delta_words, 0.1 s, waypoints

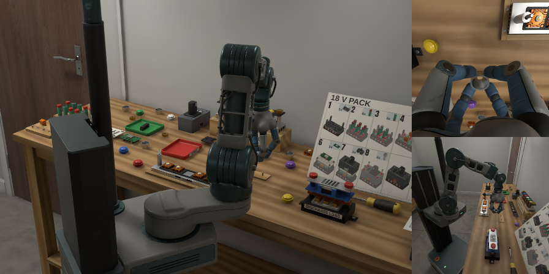R 169 761 1607, 1 100 0, -18 0 98, 28, tips 0 -23 157, 22 0 157, 0 23 157, -25 0 157. Base. Camera 875, 0 40 92, 100 0 0

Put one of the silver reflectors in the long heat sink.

R left 86 down 1 near 2 ccw 1 close 14t500508496i487500494m500487494r513500494 B500500500
